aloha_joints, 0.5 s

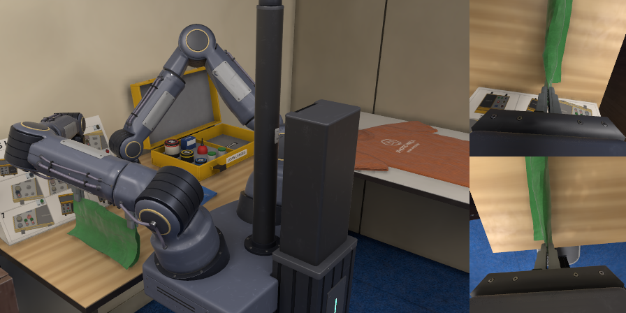R joints -32 54 16 105 -40 45 78, 342 84 115, 0 0 -100, 0 -100 0, 2. L joints 14 72 54 69 -73 80 -132, 583 84 115, 0 0 -100, 0 100 0, 2. Torso joints 532. Base. Camera -585 792 778, 58 -72 -38, -77 -63 0
[0.238, 1.257, 0.944, 1.211, -1.270, 1.394, -2.312, 0.02, -0.560, 0.943, 0.274, 1.826, -0.706, 0.779, 1.356, 0.02, 0.532, 0.000, 0.000, 0.000]

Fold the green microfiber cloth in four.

[0.028, 1.417, 0.822, 1.050, -1.334, 1.406, -2.220, 0.01, -0.396, 0.932, 0.166, 2.032, -0.846, 0.430, 1.311, 0.00, 0.532, 0.000, 0.000, 0.000]
